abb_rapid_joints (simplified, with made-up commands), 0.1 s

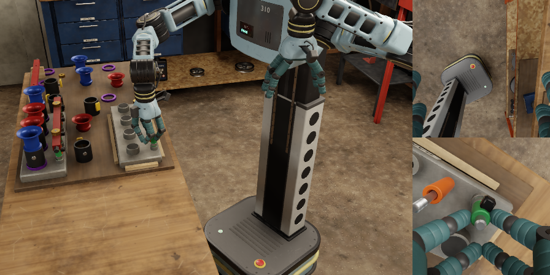R joints 71 14 -80 71 -108 89 139, 526 -39 944, 0 1 -100, -10 99 1, 15, tips 19 -16 129, 19 15 130, -19 7 128, -19 -6 128. L joints 130 82 -99 118 -70 114 9, 355 353 1210, 0 0 -100, 87 -50 0, 112, tips 19 66 131, 19 -66 131, -19 -66 131, -19 66 131. Torso joints 773. Base. Camera 1156 972 1702, -55 -64 -54, -76 65 1
T_ROB_R: MoveAbsJ [71.2,14.3,-79.6,71.1,-108.5,88.6,139.3], v10, fine, tool0;
T_ROB_R: g_MoveTo 15.0;
T_ROB_R: Set_thumb [18.6,-16.2,129.1];
T_ROB_R: Set_index [18.6,15.0,129.8];
T_ROB_R: Set_middle [-18.6,7.4,127.9];
T_ROB_R: Set_ring [-18.6,-6.4,127.7];
T_ROB_L: MoveAbsJ [129.6,82.4,-98.9,117.6,-70.3,113.8,9.1], v10, fine, tool0;
T_ROB_L: g_MoveTo 111.7;
T_ROB_L: Set_thumb [18.6,66.1,131.0];
T_ROB_L: Set_index [18.6,-66.1,131.1];
T_ROB_L: Set_middle [-18.6,-66.1,131.0];
T_ROB_L: Set_ring [-18.6,66.1,131.0];
Set_torso [773.4];
Set_base [0.0,0.0,0.0];

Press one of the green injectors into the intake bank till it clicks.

T_ROB_R: MoveAbsJ [71.5,14.3,-79.5,71.1,-108.3,88.9,139.3], v20, fine, tool0;
T_ROB_R: g_MoveTo 20.4;
T_ROB_R: Set_thumb [18.6,-19.0,129.2];
T_ROB_R: Set_index [18.6,17.7,129.8];
T_ROB_R: Set_middle [-18.6,10.2,127.7];
T_ROB_R: Set_ring [-18.6,-9.2,127.6];
Set_base [0.1,0.1,0.0];
